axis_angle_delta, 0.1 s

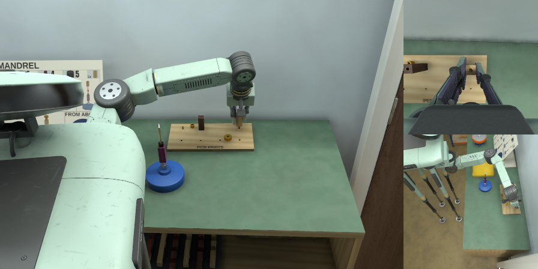R 703 -446 65, 37 -4 -93, -11 -99 0, 18. Base. Camera -387 -277 830, 80 -3 -61, -7 -100 -4

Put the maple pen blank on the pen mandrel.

position: -1.3 1.5 3.5; rotation: 0.86 0.01 0.52 0.1; gripper: 0.0
base: 0.0 0.0 0.0
